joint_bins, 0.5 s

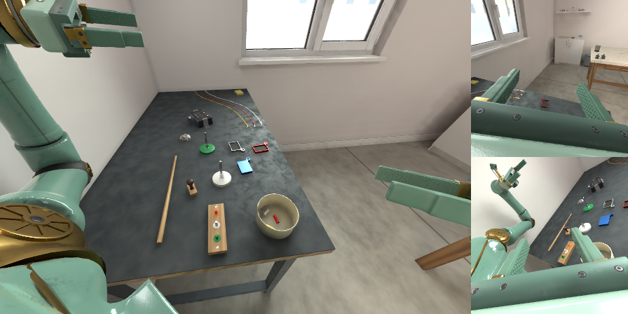R joints 58 30 -17 131 -101 79 -13, 429 -45 299, 1 99 -15, 91 -7 -41, 71. L joints 43 60 52 123 -113 105 -42, 418 411 439, 88 -47 -9, -48 -85 -23, 95. Torso joints 170. Camera 217 47 449, 63 42 -65, 56 -83 0

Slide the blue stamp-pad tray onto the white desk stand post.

168 100 48 98 38 129 160 165 116 108 107 137 126 119 138 220 128
